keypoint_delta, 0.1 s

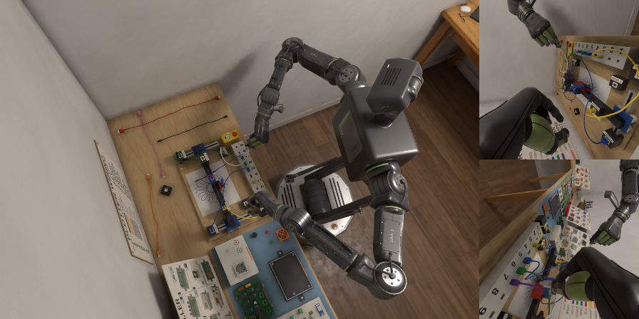R 79 1262 584, -65 70 -30, 36 -7 -93, 0, tips 13 42 126, 17 51 125, 6 45 65, -10 42 58, -22 41 52. L 74 1186 297, -70 70 -15, 19 -2 -98, 4, tips 15 -33 123, 16 -60 124, 6 -43 72, -10 -40 64, -21 -39 58. Base. Camera 1424, 3 92 38, 100 -3 0

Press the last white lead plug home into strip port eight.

R500500500t502513496i501491497m500500500r500500500l500500500 L503514535487482487484482497t500504501i499495502m500500501r500500500l501500501 B500500500
